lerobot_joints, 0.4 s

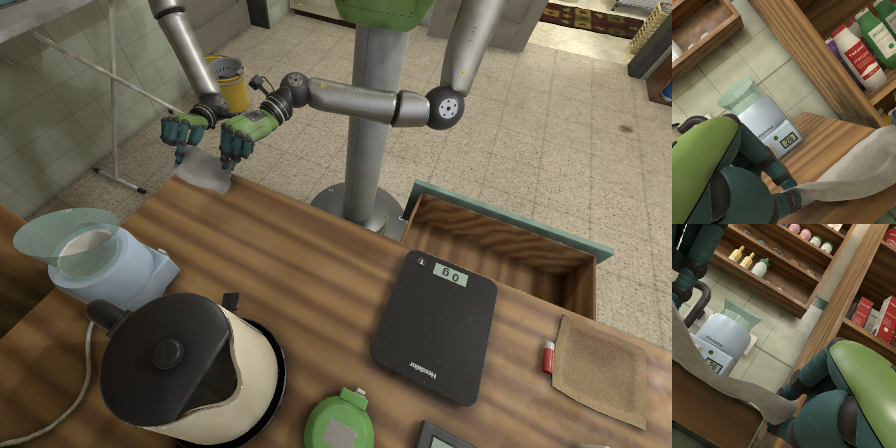R joints 55 60 -118 93 105 79 -25, 536 -335 867, 90 12 -41, 41 3 91, 0, tips 14 40 125, 19 52 126, 7 45 63, -11 43 56, -22 42 51. L joints 36 1 -75 88 -35 -59 73, 535 -195 899, 60 -22 -77, -72 28 -64, 0, tips 15 -39 125, 16 -53 126, 6 -45 63, -10 -43 56, -22 -42 51. Camera 911 172 1388, -53 -16 -83, -33 94 2
{"right_j1.pos": 55.3, "right_j2.pos": 60.0, "right_j3.pos": -118.5, "right_j4.pos": 93.1, "right_j5.pos": 104.7, "right_j6.pos": 78.7, "right_j7.pos": -25.4, "right_grip.pos": 0, "right_thumb_x.pos": 14.2, "right_thumb_y.pos": 40.0, "right_thumb_z.pos": 124.9, "right_index_x.pos": 19.4, "right_index_y.pos": 52.5, "right_index_z.pos": 126.0, "right_middle_x.pos": 6.6, "right_middle_y.pos": 45.1, "right_middle_z.pos": 62.9, "right_ring_x.pos": -10.5, "right_ring_y.pos": 43.4, "right_ring_z.pos": 55.5, "right_little_x.pos": -22.1, "right_little_y.pos": 41.6, "right_little_z.pos": 50.5, "left_j1.pos": 36.5, "left_j2.pos": 0.7, "left_j3.pos": -75.5, "left_j4.pos": 88.1, "left_j5.pos": -34.5, "left_j6.pos": -58.9, "left_j7.pos": 73.3, "left_grip.pos": 0, "left_thumb_x.pos": 14.6, "left_thumb_y.pos": -39.0, "left_thumb_z.pos": 125.0, "left_index_x.pos": 16.3, "left_index_y.pos": -53.1, "left_index_z.pos": 125.9, "left_middle_x.pos": 6.2, "left_middle_y.pos": -44.8, "left_middle_z.pos": 63.0, "left_ring_x.pos": -10.0, "left_ring_y.pos": -43.2, "left_ring_z.pos": 55.7, "left_little_x.pos": -21.9, "left_little_y.pos": -41.8, "left_little_z.pos": 50.9}

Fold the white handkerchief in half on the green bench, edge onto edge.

{"right_j1.pos": 55.3, "right_j2.pos": 60.0, "right_j3.pos": -118.4, "right_j4.pos": 93.1, "right_j5.pos": 104.7, "right_j6.pos": 78.7, "right_j7.pos": -25.4, "right_grip.pos": 0, "right_thumb_x.pos": 16.4, "right_thumb_y.pos": 54.1, "right_thumb_z.pos": 120.0, "right_index_x.pos": 19.4, "right_index_y.pos": 37.7, "right_index_z.pos": 119.9, "right_middle_x.pos": 6.7, "right_middle_y.pos": 45.1, "right_middle_z.pos": 62.8, "right_ring_x.pos": -10.8, "right_ring_y.pos": 43.7, "right_ring_z.pos": 55.3, "right_little_x.pos": -21.6, "right_little_y.pos": 41.6, "right_little_z.pos": 50.5, "left_j1.pos": 36.1, "left_j2.pos": 0.9, "left_j3.pos": -75.5, "left_j4.pos": 88.1, "left_j5.pos": -35.4, "left_j6.pos": -58.5, "left_j7.pos": 74.1, "left_grip.pos": 0, "left_thumb_x.pos": 15.7, "left_thumb_y.pos": -54.0, "left_thumb_z.pos": 119.7, "left_index_x.pos": 18.7, "left_index_y.pos": -38.6, "left_index_z.pos": 120.3, "left_middle_x.pos": 6.2, "left_middle_y.pos": -44.6, "left_middle_z.pos": 63.0, "left_ring_x.pos": -10.4, "left_ring_y.pos": -42.8, "left_ring_z.pos": 55.6, "left_little_x.pos": -21.3, "left_little_y.pos": -41.0, "left_little_z.pos": 51.3}
